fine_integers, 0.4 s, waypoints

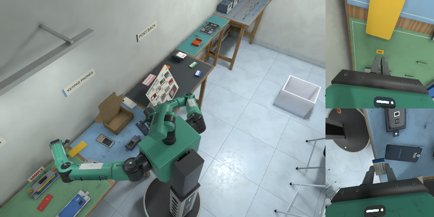R 417 -105 119, 0 -1 -100, 96 27 0, 34. L 658 595 40, -5 14 -99, -96 -28 0, 7. Base. Camera -413 391 1622, 49 -37 -79, -62 -78 -2
41713,-10451,11915,18989,24919,-111,3351,65815,59481,4034,-24387,18275,1880,694,0,0,0

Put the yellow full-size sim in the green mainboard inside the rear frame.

41761,-10443,11902,18993,24925,-101,3159,65920,59435,1516,-24546,18084,1880,847,15,-12,1
